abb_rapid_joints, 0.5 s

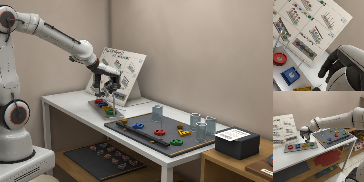R joints 10 -8 125 -15 22 8, 591 -88 888, 12 -2 -99, 96 -27 12, 15, tips 24 41 154, 25 92 157, 9 62 105, -14 59 92, -31 57 82. Torso joints 340. Base. Camera -880 -1125 1350, 84 49 -24, 51 -86 0
MoveAbsJ [10.4,-7.9,125.4,-15.2,21.7,7.8], vmax, fine, tool0;
g_MoveTo 15.2;
Set_thumb [24.3,40.5,154.3];
Set_index [24.5,92.4,156.6];
Set_middle [8.9,61.7,104.7];
Set_ring [-13.8,58.7,91.8];
Set_little [-30.5,56.9,81.9];
Set_torso [339.5];
Set_base [0.0,0.0,0.0];

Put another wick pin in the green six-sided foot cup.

MoveAbsJ [10.4,-8.7,124.4,-14.9,23.7,6.4], vmax, fine, tool0;
g_MoveTo 15.4;
Set_thumb [24.4,40.6,154.3];
Set_index [24.6,91.5,156.3];
Set_middle [8.7,61.8,105.0];
Set_ring [-13.8,57.7,92.8];
Set_little [-30.5,55.9,84.2];
Set_base [0.0,-0.1,0.0];
